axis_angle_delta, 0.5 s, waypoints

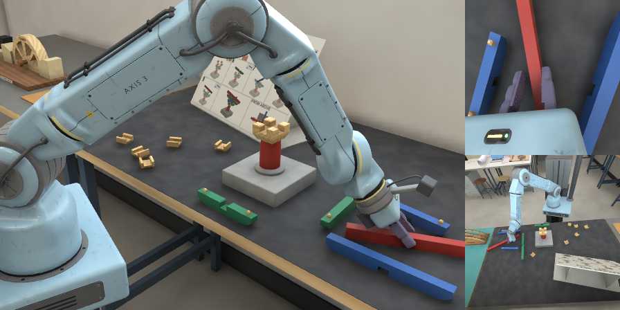R 634 -311 841, 46 -48 -75, -73 -69 0, 29. Base. Camera 14 -752 1352, 45 77 -45, 86 -50 0

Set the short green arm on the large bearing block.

position: -0.7 0.4 2.5; rotation: 0.71 -0.71 0.05 0.6; gripper: 3.5
base: 0.0 0.0 0.0
